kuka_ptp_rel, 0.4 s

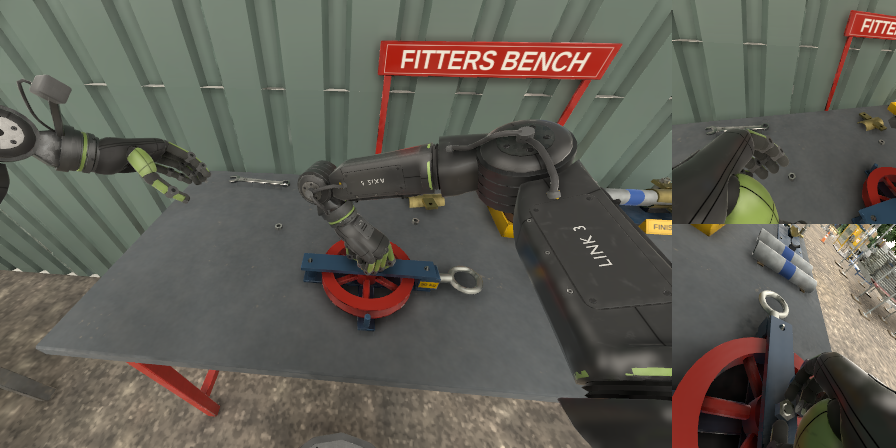R joints 104 12 -116 81 -68 107 6, 445 -121 56, -1 1 -100, -55 -84 0, 11, tips 18 28 106, 17 66 108, 6 44 74, -10 40 66, -22 39 59. L joints 66 53 -34 92 95 -75 35, 534 212 240, -13 -66 -74, -98 20 -1, 61, tips 15 -9 125, 21 -85 126, 4 -85 125, -12 -85 122, -27 -87 109. Torso joints 380. Base. Head -7 42. Camera 107 -8 496, 74 -9 -67, -12 -99 0

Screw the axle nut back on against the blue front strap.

R: PTP_REL {A1 5.35, A2 3.94, A3 -2.12, A4 20.76, A5 -21.53, A6 -8.77, A7 -27.99}
R: GRIP(11.5)
L: PTP_REL {A1 0.07, A2 -0.04, A3 -0.01, A4 -0.07, A5 0.00, A6 -0.06, A7 0.00}
L: GRIP(61.2)
